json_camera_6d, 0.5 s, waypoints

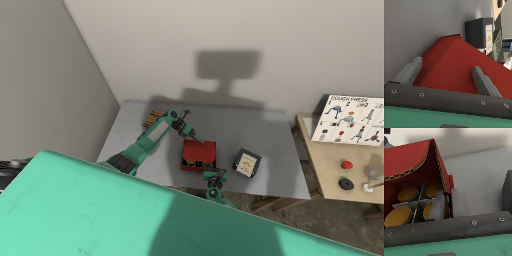R 119 165 877, 8 -68 73, 100 7 -4, 15. L 35 64 943, 73 56 39, 39 12 -91, 95. Base. Camera 917, 0 -56 -83
{"right": {"position": [0.119, 0.165, 0.877], "rotation": [0.019, -0.734, -0.679, 0.997, 0.066, -0.044], "gripper": 0.015}, "left": {"position": [0.035, 0.064, 0.943], "rotation": [0.562, -0.817, 0.129, 0.389, 0.123, -0.913], "gripper": 0.095}, "base": [0.000, 0.000, 0.000]}

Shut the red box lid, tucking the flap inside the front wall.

{"right": {"position": [0.113, 0.195, 0.844], "rotation": [0.019, -0.742, -0.671, 0.997, 0.066, -0.045], "gripper": 0.015}, "left": {"position": [0.035, 0.064, 0.943], "rotation": [0.562, -0.817, 0.129, 0.389, 0.124, -0.913], "gripper": 0.095}, "base": [0.000, 0.000, 0.000]}
